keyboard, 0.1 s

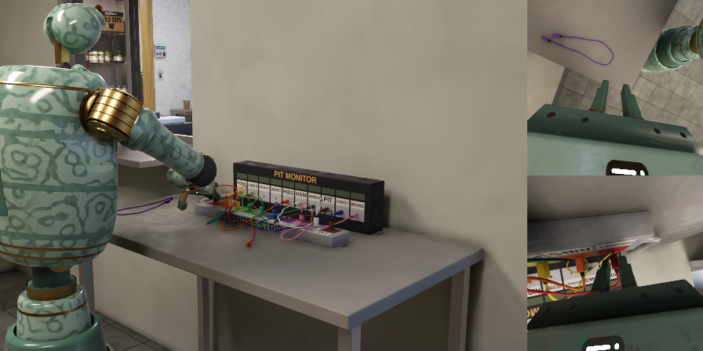R -173 431 2001, 42 51 75, -88 1 48, 18. L -574 226 2010, 25 96 -15, -51 0 -86, 23. Base. Camera 1311, 0 18 98, 100 0 0

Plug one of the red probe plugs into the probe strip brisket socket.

R> d1 r6 w1 z8
